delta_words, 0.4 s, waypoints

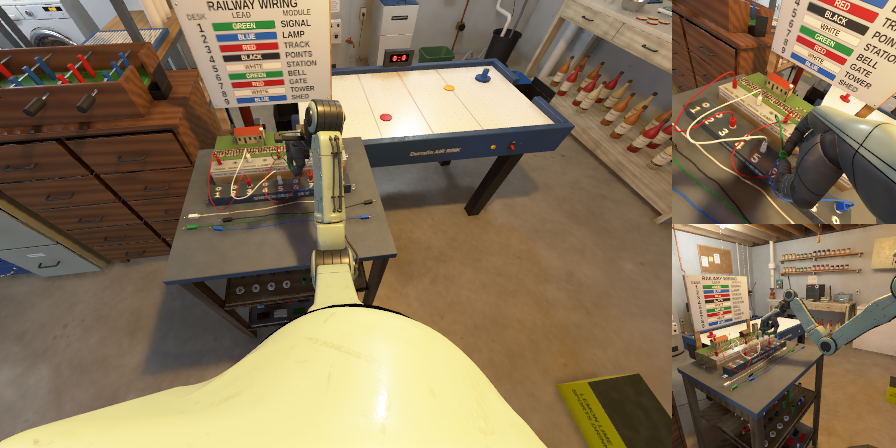R -133 539 590, -21 97 -14, -34 6 94, 0, tips 22 43 128, 24 69 131, 8 54 76, -13 52 67. Base. Camera 668, 0 81 58, 100 0 0

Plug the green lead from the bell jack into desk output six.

R left 20 down 30 away 30 tipnear 5 ccw 8 tipleft 12 open 1t503519489i504481488m500499501r500500500 B500500500
